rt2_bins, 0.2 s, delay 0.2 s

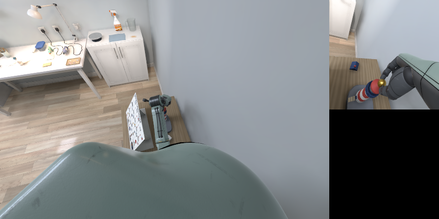R 514 351 1006, 0 0 -100, 99 14 0, 7, tips 14 38 149, 25 75 150, 9 54 83, -13 50 74. Base. Head 35 58. Camera 87 40 1803, 44 30 -85, 57 -82 0

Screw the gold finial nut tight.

0 128 128 128 128 128 128 228 124 111 131 127 144 131 128 128 128 128 128 128 128 128 128 128 128
